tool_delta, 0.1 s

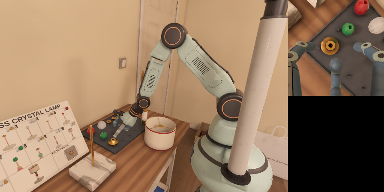R -112 530 784, -51 86 6, 26 9 96, 68, tips 0 -55 144, 44 25 147, 18 -11 98. Base. Camera 612, 2 35 93, 100 -7 0

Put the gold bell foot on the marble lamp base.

R498494527505502499498t500502500i501500500m499501497 B500500500
